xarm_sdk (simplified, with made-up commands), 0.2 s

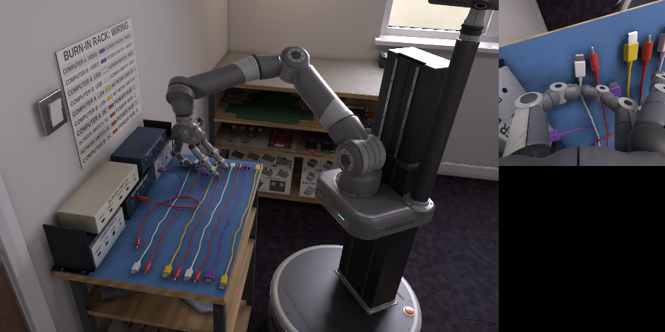R 517 -324 5, -7 7 -100, -65 75 10, 0, tips 0 -13 158, 30 120 161, 0 7 161, -30 121 160. Base. Camera 811 856 756, -34 -78 -52, -92 38 3
arm.set_servo_cartesian([517.3, -324.1, 4.6, 174.4, -0.1, -139.1])
arm.set_gripper_position(0)
arm.move_thumb(0.0, -13.4, 157.8)
arm.move_index(30.3, 120.0, 160.9)
arm.move_middle(0.0, 7.0, 161.2)
arm.move_ring(-30.3, 121.0, 160.3)
base.move(0.0, 0.0, 0.0)

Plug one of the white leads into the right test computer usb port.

arm.set_servo_cartesian([515.5, -322.0, 18.5, 174.0, -0.2, -139.1])
arm.move_thumb(0.0, -8.3, 155.1)
arm.move_index(30.3, 112.0, 166.9)
arm.move_middle(0.0, -2.6, 155.6)
arm.move_ring(-30.3, 112.9, 166.3)
